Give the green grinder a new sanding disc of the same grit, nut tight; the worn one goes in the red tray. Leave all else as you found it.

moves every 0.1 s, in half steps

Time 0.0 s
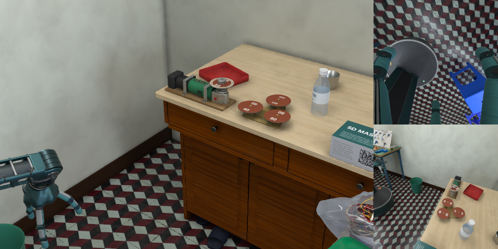C531 R397747534510599503586493450148t500416653i573542653m427542653e360665482

hold
R502496500500504500500t500506500i495497500m505497500
R503488503502508498500t500512500i490494500m510494500
R507478506506516499500i490494500m510494500
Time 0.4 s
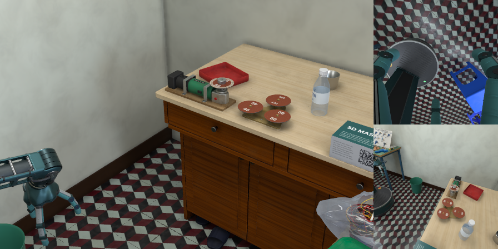C531 R397746534510599503584493447135t500424653i566538653m434538653e360665482

R508468508508524500500t500509500i491495500m509495500
R510460510508530500500t500506500i491495500m509495500
R512456511511534498500t500505500i491495500m509495500
R514454511511536498500t500505500i491495500m509495500
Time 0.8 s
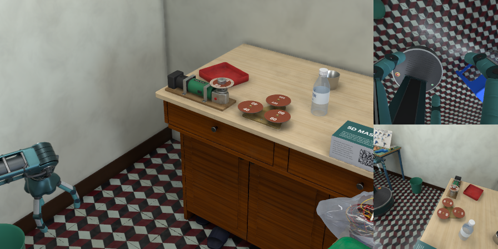C531 R400738536512599508571497429113t500433653i555532653m445532653e356665479

R514454511510538500500t500507500i491495500m509495500
R515452514512536501500t500508500i491495500m510495500
R515452514512536501500t500508500i490494500m510494500
R515452514512536501500t500508500i490494500m510494500
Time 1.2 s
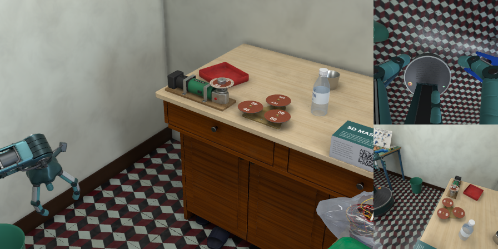C531 R403728539514598512550504413091t500442653i545526653m456526653e352664477

R513454513512536501500t500508500i490494500m510494500
R514454511512536501500t500508500i490494500m510494500
R514454511514536503500t500508500i489494500m511494500
R514452511514536503500t500511500i489494500m510494500
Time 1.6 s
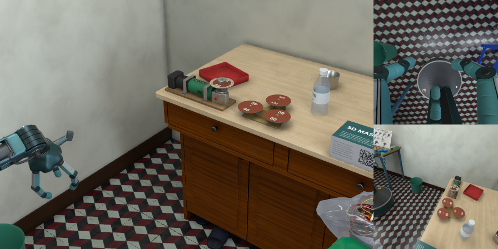C531 R406718542516597517526513404066t500451653i533519653m467519653e350664474

R513452513514536503500t500512500i495497500m505497500
R513452513514534503500t500512500i496497500m504498500
R513454513514534503500t500509499i498499499m502499499
R514454511513536505500t500511497i484491494m516491494
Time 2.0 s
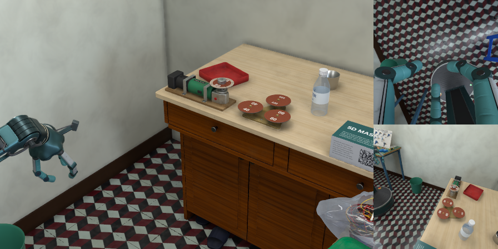C531 R409708545518596522501522403049t500465652i527516652m473516652e348663472

R514454511513536505500t500503500i499499500m501499500
R514456511513532505500t500506499i493496498m507496498
R512462511511528505500t500500501i507504502m493504502
R508472508507522504500i505503501
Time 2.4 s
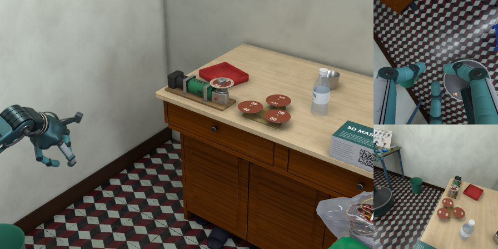C531 R411700547520594526479530407038t500470652i523513651m477513651e348663471

R507480506506514501500t500499501
R503490503504508501500
R502496500
hold
R500500500
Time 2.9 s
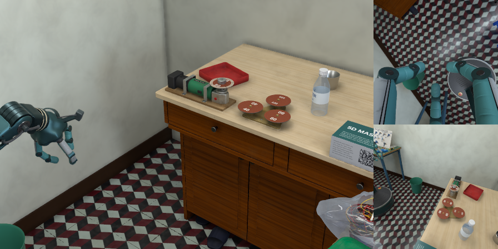C531 R412698547521594527474532409045t500469653i527515652m473515652e349663471

hold
B502500500
B506500500
B512500500
B519500500
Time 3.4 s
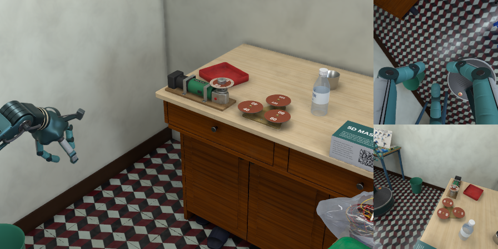C531 R413698549521594527474532409045t500469653i527515652m473515652e350663473

B526500500
B532500500
B537500500
B543500500
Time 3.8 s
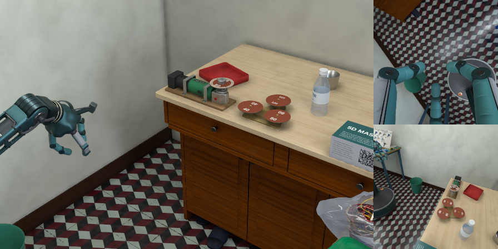C531 R419698557521594527474532409045t500469653i527515652m473515652e357663483

B549500501
B554500501
B558500501
B562500500
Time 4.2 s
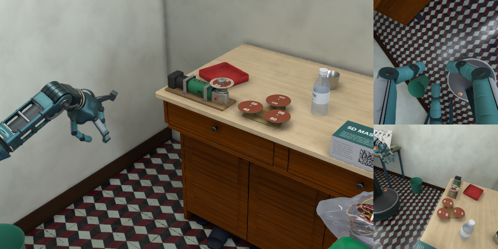C531 R433698576521594527474532409045t500469653i527515652m473515652e370663500

B566500500
B569500500
B572500501
B575500501
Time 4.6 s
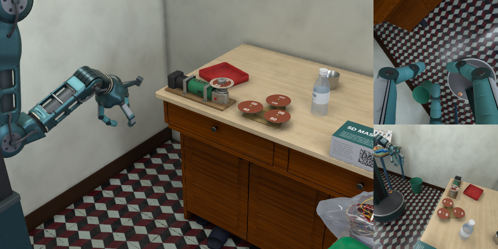C531 R447698596521594527474532409045t500469653i527515652m473515652e387663522

B577500501
B578500500
B578500500
B579500500
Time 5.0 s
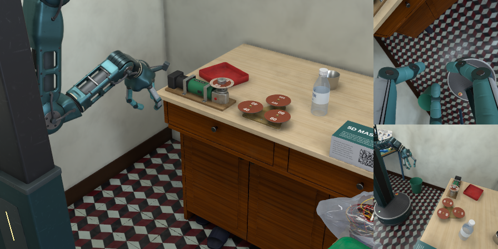C531 R466698621520594527474532409045t500469653i527515652m473515652e406663548

B578500501
B577500501
B575500501
B574500500
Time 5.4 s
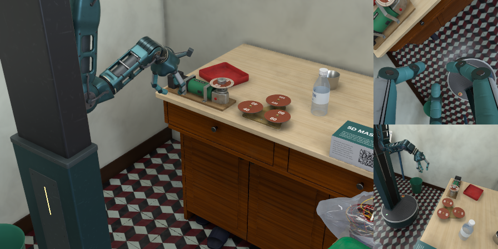C531 R485698647520594527474532409045t500469653i527515652m473515652e424663573

B572500500
B568500500
B564500500
B561500501
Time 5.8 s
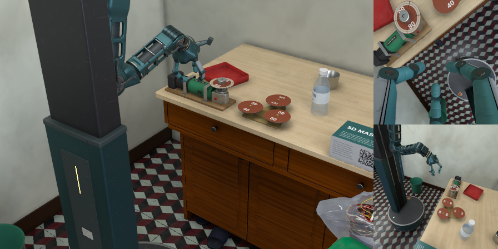C531 R504698673520594527474532409045t500469653i527515652m473515652e441663596

B557500501
B552500501
B546500500
B541500500
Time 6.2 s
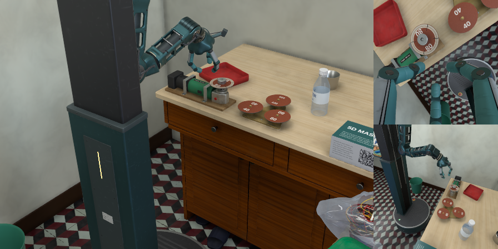C531 R515698689520594527475532409045t500469653i527515652m473515652e454663614

B535500500
B529500500
B523500500
B517500500
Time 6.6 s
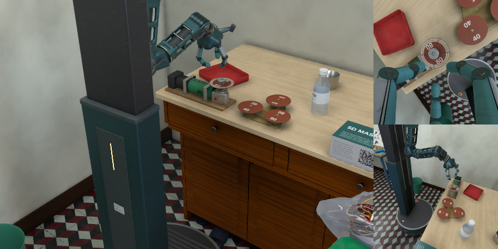C531 R524698701520594527475532409045t500469653i527515652m473515652e461663624

B510500500
hold
hold
R498500498500500500500
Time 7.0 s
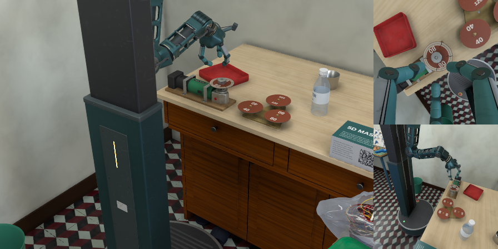C531 R526698703520594527475532409045t500469653i527515652m473515652e463663626

R502508502497502503500
R507518508492506508500
R511530515487510513500
R513538517484514517500
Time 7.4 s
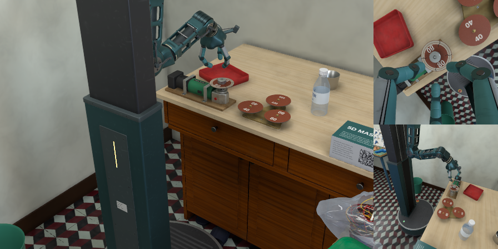C531 R526701704516596522470526408045t500469653i527515652m473515652e467664629

R516544520479518520500
R514548519479518522500
R514550519480516518500
R511548515482514515500
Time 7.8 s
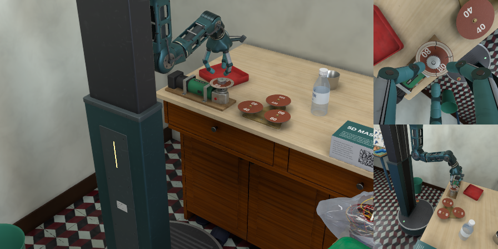C531 R529711707504600506457508410045t500469653i527515652m473515652e476665638

R508542510488510510500
R503534505
R500526500498502502500
R500520498500500500500
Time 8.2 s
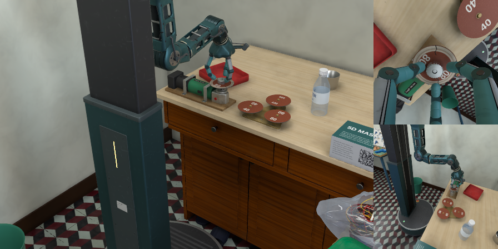C531 R530718709500600500452500412045t500469653i527515652m473515652e479665642

R500512500
hold
hold
hold
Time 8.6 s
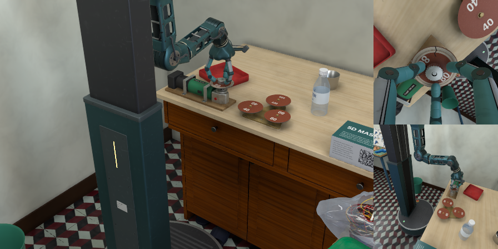C531 R530720708500600500452500412045t500469653i527515652m473515652e479665642

R500504502t500505500i496498501m503498501
R502510502
R502508502t500505500i496498500m504498500
Rt500505500i495497500m505497500
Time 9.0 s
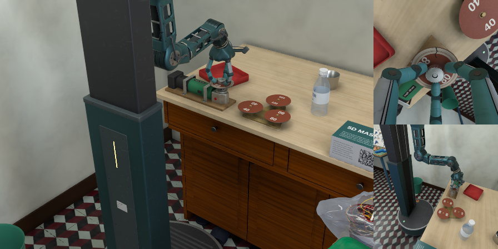C531 R530722709500600500452500412037t500474653i524514653m476514653e479665642

R500500502t500505500i495497500m505497500
Rt500501500i495497500
Rt500502499i498499499m502499499
R500500500500498500500t500516492i480488488m520489489
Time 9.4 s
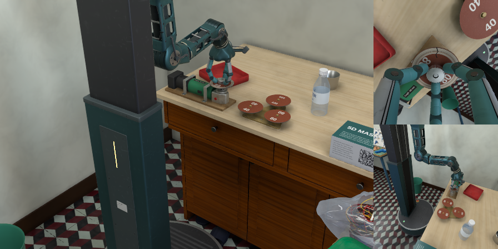C531 R530721709500600500452500412032t500475653i521512653m479512653e480665643

R500500500500484500500t500531483i464479473m535480474
R500500500500468500500t500540473i456474458m544474459
R500498500500458500500t500538474i457475460m543475461
R500498500500452500500t500537475m542476462
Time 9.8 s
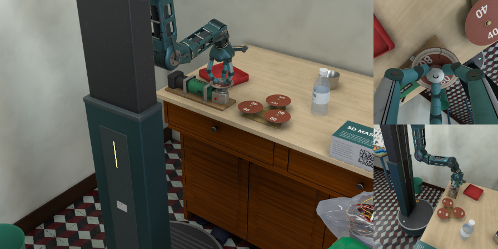C531 R530722709500600500469500405027t500478651i519511651m481511651e480665643

R500498498500436500500
R500498498500418500500
R500498498500406500500
R500498498500402500500
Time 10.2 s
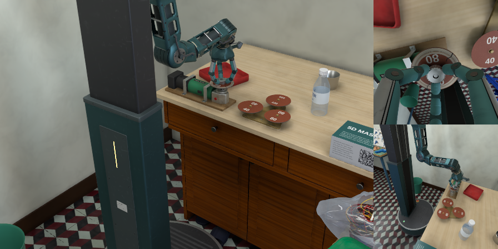C531 R530722709500600500521500402027t500478651i519511651m481511651e485665647

R500498498500402500500
R500498498500404500500
R500498498500404500500
R500498500498410500500
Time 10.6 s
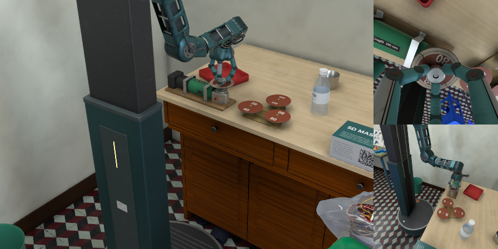C531 R530722709500600501578500438026t500478651i519511651m481511651e494662654

R500498500498442500500
R500498500500476502500
hold
R500498498500500500500
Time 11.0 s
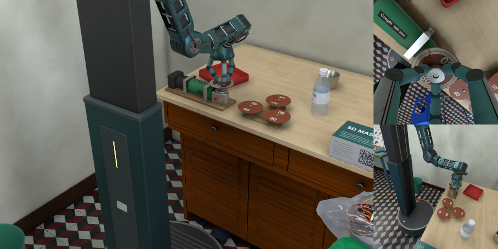C531 R530722709500600500592501460027t500479651i519511651m481511651e497661658

hold
hold
Rt500529483i465479473m534480474
Rt500511496i486492494m513492494
Rt500499500i500500501m500500501
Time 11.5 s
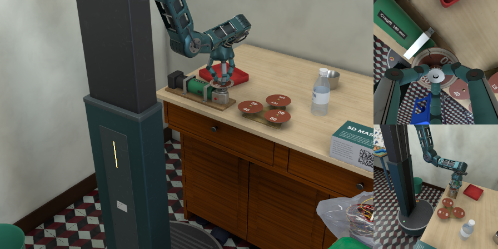C531 R530722709500600500592500460027t500478652i519511652m481511651e497661658

Rt500499500i501500500m499500500
Rt500499499i501501499m499501499
Rt500499499i501501499m499501499
R500500500t500495499i505503499m496503499
Rt500490500i509505500m491505500
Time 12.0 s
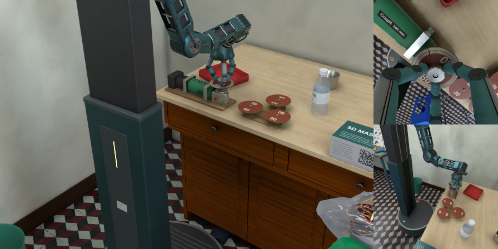C531 R530721709500600500592500460033t500475652i522513652m479512651e497661658

Rt500490501m492504501
Rt500495501i505503501
R500500500500506500500
R500500500500534500500
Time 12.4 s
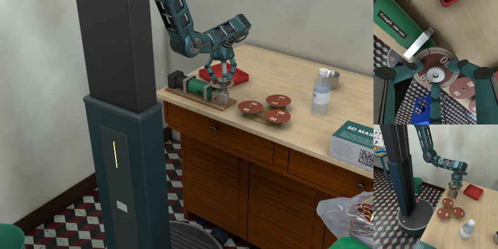C531 R530721709500600500591500459052t500465652i530517653m471517652e497661658

R500500500500564500500
R500500500500582500500
R493500503500580500500
R469498520500552500500
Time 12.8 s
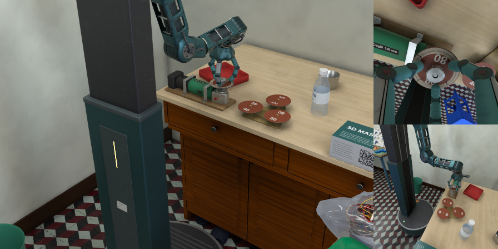C531 R530721709500600500560500420052t500466652i530517653m471517652e491663652

R443498537500522500500
R436498531
R441502508500500500500i496498499
R458502476i494496498
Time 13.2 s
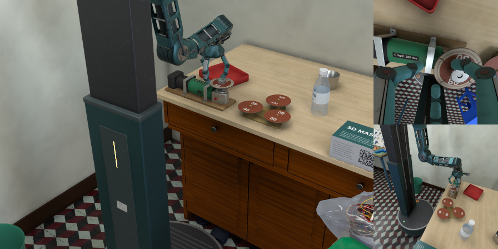C531 R519721715500600500552500415054t500466652i534519653m471517652e485665649

R480500453i494496498
R509502439
R536504440
R549504462i507504503
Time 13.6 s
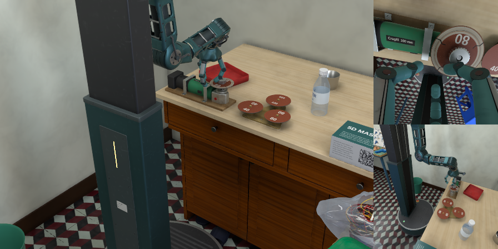C531 R518721705500600500552500415045t500466652i521512649m471517652e481665644

R549504490i510506504
R536502522i510506504
R517502545i508505502
R492500556i504503501
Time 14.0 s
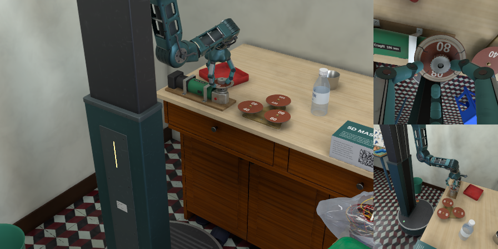C531 R526721707500600500552500414055t500466652i534520654m471517652e486665648

R472500553
R456500533i496498499
R451500508i493496499
R462500475i492495498
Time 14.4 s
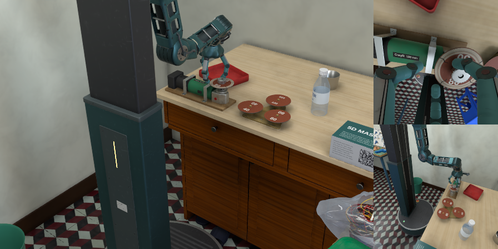C531 R519721715500600500552500415056t500466652i536521654m471517652e485665649

R482500453i492495498
R509502439
R534504438
R550504460i506503502
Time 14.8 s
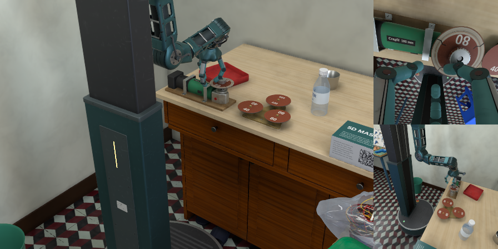C531 R518721705500600500553500415045t500466652i521512649m471517652e481665644

R550504488i509505503
R536504522i510506503
R516502547i509505503
R491500558i506503502
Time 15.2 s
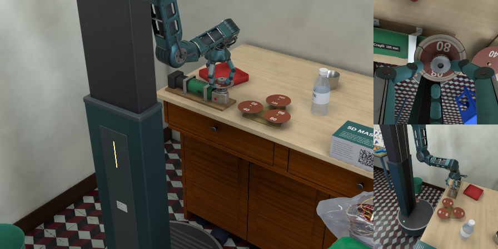C531 R526721707500600500552500414054t500466652i534519653m471517652e486665647

R472500553
R458500532i496498499
R451500508i493496498
R462500477i492495498
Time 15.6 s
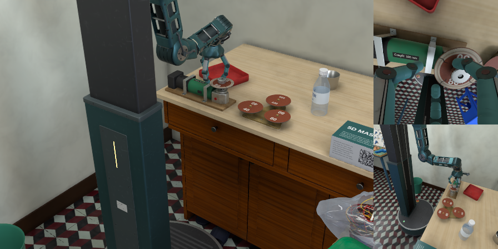C531 R520721715500600500552500415057t500466652i537521654m471517652e485665649

R482500453i492495498
R509502439i495497499
R534504438
R550504460i506504503
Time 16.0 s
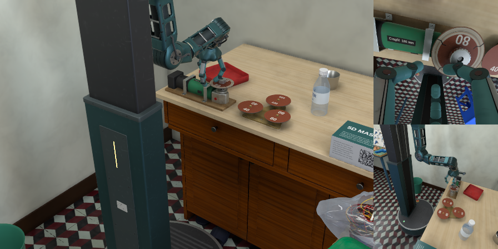C531 R518720705500600500553500415044t500466652i520512649m471517652e481665644

R552504487i510506504
R536504522i511507504
R516502547i510506503
R491500558i506503501
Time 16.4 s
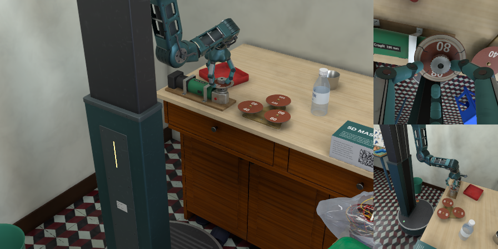C531 R526721707500600500552500414055t500466652i534520654m471517652e486665648

R472498553
R456498531i496498499
R452500506i494496499
R462500475i493496498
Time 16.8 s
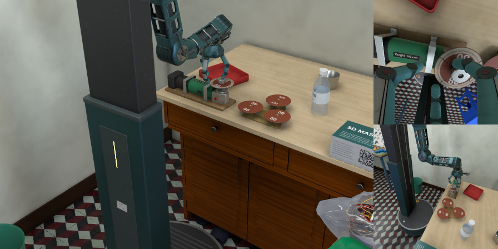C531 R519721715500600500552500415057t500466652i537521654m471517652e485665649

R480500453i492495498
R510502437i494497498
R534504438
R550504460i506503502
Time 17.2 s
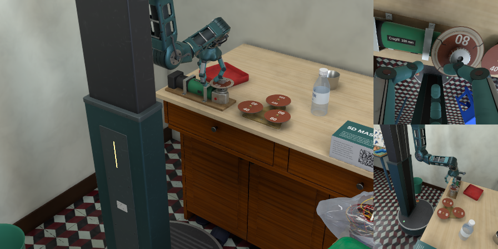C531 R518720705500600500553500415045t500466652i521512649m471517652e481665644

R550504488i509505504
R536504522i510506504
R516502547i509505503
R491498558i505503501
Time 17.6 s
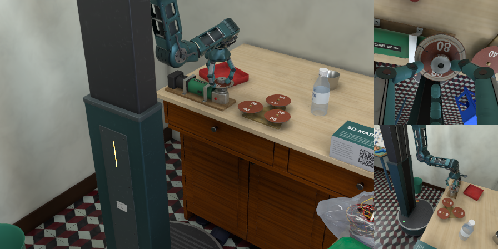C531 R526721707500600500552500414055t500466652i534520654m471517652e486665648

R472498553
R456500531i496497499
R451500508i493496499
R462500475i492495498
